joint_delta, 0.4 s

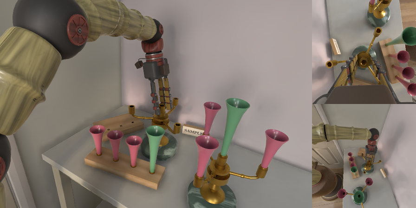R joints -9 13 30 61 -15 81 106, 662 29 199, -3 -26 -97, -100 8 1, 45. Torso joints 37. Base. Camera 40 -288 579, 77 43 -47, 51 -86 7

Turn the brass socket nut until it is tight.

R560480507516637460413500
